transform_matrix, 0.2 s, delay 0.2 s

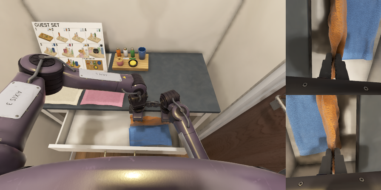R 409 -115 802, 0 -1 -100, 100 -2 0, 4. L 414 24 801, 0 0 -100, -100 3 0, 6. Base. Head 0 57. Camera 125 0 1488, 54 0 -84, 0 -100 0
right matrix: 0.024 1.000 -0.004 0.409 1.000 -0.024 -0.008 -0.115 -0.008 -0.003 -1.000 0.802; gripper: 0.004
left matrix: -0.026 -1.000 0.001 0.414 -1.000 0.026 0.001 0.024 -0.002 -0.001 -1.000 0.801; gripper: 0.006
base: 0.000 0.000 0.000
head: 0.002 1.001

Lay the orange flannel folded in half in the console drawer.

right matrix: 0.023 1.000 -0.004 0.388 1.000 -0.023 -0.009 -0.115 -0.010 -0.004 -1.000 0.787; gripper: 0.000
left matrix: -0.026 -1.000 0.000 0.393 -1.000 0.026 0.002 0.025 -0.002 0.000 -1.000 0.786; gripper: 0.008
head: 0.003 1.000
